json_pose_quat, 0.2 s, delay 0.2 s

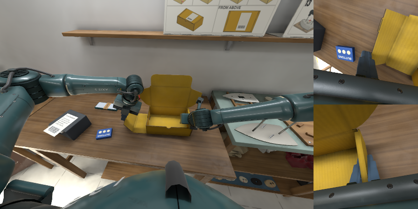R 501 -106 26, 62 4 -78, 6 -100 -1, 9. L 430 224 73, -3 40 -92, 7 -91 -40, 0. Base. Head 8 42. Camera 110 12 473, 74 10 -67, 14 -99 0
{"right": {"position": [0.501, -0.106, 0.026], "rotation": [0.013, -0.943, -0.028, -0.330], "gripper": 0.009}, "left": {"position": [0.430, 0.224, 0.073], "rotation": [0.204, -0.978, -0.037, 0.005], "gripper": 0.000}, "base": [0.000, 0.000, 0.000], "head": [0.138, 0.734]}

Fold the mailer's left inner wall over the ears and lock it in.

{"right": {"position": [0.501, -0.107, 0.014], "rotation": [0.016, -0.942, -0.028, -0.335], "gripper": 0.000}, "left": {"position": [0.430, 0.235, 0.069], "rotation": [0.200, -0.979, -0.037, 0.005]}}
